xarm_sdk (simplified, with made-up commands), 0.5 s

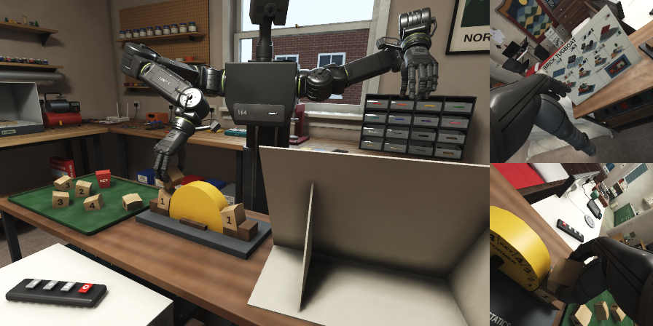R 540 -137 128, -3 -10 -99, 97 -24 -1, 40, tips 13 12 104, 19 65 105, 5 65 105, -8 35 49, -18 34 44. L 376 429 341, 0 0 -100, -100 0 0, 81, tips 13 10 103, 18 -89 104, 3 -89 105, -11 -90 102, -24 -88 86. Base. Camera 1154 218 353, -93 -24 -27, -25 97 2
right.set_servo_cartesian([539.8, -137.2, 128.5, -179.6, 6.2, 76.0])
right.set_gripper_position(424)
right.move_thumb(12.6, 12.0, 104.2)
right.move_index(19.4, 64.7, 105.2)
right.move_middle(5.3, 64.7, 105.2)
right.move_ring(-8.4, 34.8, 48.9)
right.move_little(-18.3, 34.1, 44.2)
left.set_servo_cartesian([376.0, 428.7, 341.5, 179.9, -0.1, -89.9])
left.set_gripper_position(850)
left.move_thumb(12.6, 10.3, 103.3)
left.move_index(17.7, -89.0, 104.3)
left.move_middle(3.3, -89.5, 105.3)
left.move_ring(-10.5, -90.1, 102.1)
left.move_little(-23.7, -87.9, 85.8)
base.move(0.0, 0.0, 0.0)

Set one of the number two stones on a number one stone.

right.set_servo_cartesian([539.8, -135.5, 122.3, -179.6, 6.4, 75.7])
right.set_gripper_position(267)
right.move_thumb(13.5, 19.9, 103.6)
right.move_index(19.9, 61.0, 105.3)
right.move_middle(5.2, 60.7, 104.4)
right.move_ring(-8.5, 34.9, 48.8)
right.move_little(-18.0, 34.2, 44.1)
left.set_servo_cartesian([375.7, 427.8, 342.1, 180.0, 0.0, -89.9])
base.move(0.0, -0.1, 0.0)
